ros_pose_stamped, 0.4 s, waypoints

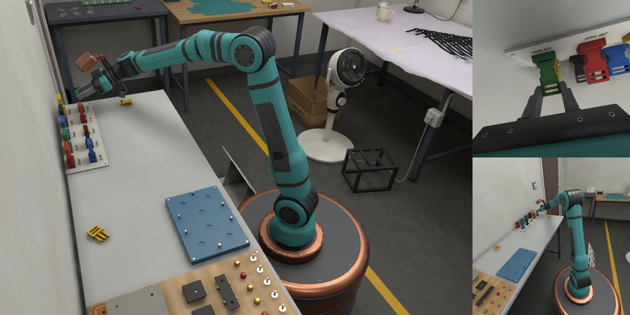R 411 -811 925, 83 -38 -40, 42 91 1, 34. Base. Camera 1007 482 1632, -61 -51 -60, -66 75 4
pose: {position: {x: 0.4110, y: -0.8112, z: 0.9254}, orientation: {x: 0.180, y: 0.817, z: -0.114, w: 0.535}}
gripper: {position: 0.0335}
base: {forward: 0.0000, left: 0.0000, turn_left: 0.000}

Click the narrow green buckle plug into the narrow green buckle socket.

pose: {position: {x: 0.4110, y: -0.8117, z: 0.9273}, orientation: {x: 0.176, y: 0.818, z: -0.116, w: 0.534}}
gripper: {position: 0.0235}
base: {forward: 0.0000, left: -0.0001, turn_left: 0.000}
